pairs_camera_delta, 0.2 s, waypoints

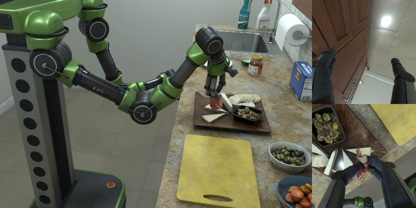R 224 -35 1188, -2 88 47, -74 30 -60, 0, tips 0 -5 144, 12 4 146, -12 5 146. L 109 -5 2044, 36 64 67, -93 17 34, 126, tips 0 75 145, 12 -74 147, -12 -74 147. Camera 1565, 2 -88 -48

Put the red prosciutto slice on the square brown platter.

R: position x=+5 y=-30 z=+61 rotation rx=+0.4 ry=-8.7 rz=-4.8 thumb thumb_x=+0 thumb_y=+25 thumb_z=-15 index index_x=+0 index_y=-20 index_z=-11 middle middle_x=+0 middle_y=-19 middle_z=-10 | L: position x=+0 y=+0 z=+0 rotation rx=+0.0 ry=+0.1 rz=-0.1
